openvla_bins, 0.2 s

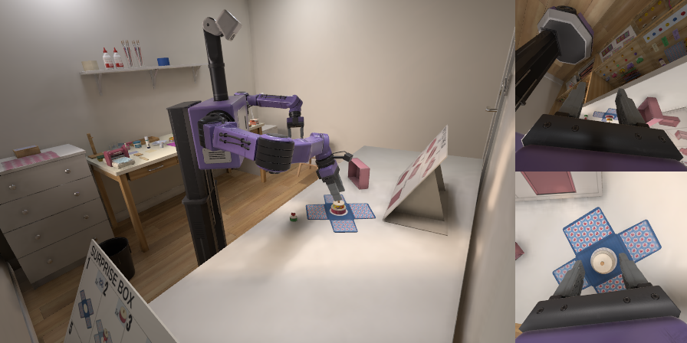R 311 83 981, 42 89 19, -42 38 -82, 64. L 217 -182 1446, 4 100 -5, 99 -4 -13, 56. Camera 552, -9 -92 -37

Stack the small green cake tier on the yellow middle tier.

128 128 129 128 128 128 173 128 128 128 128 128 128 152
